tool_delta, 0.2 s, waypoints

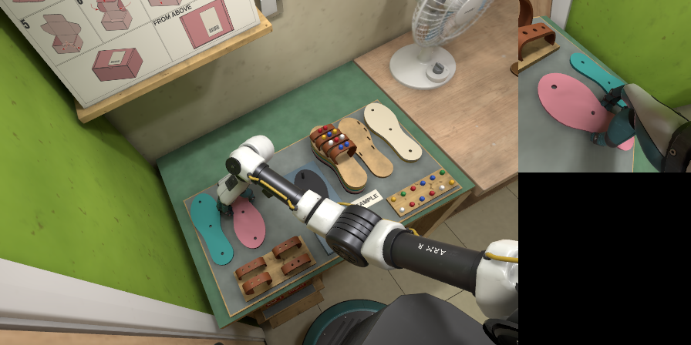R -213 870 366, -1 100 0, -90 -1 -44, 54, tips 16 7 125, 24 77 125, 7 75 125, -10 40 63, -21 40 56. Base. Camera 896, -15 87 47, 99 17 0

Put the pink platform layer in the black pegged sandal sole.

R501500496500500500486t500515499i499493499m499493498r500500496l500501497 B499500500
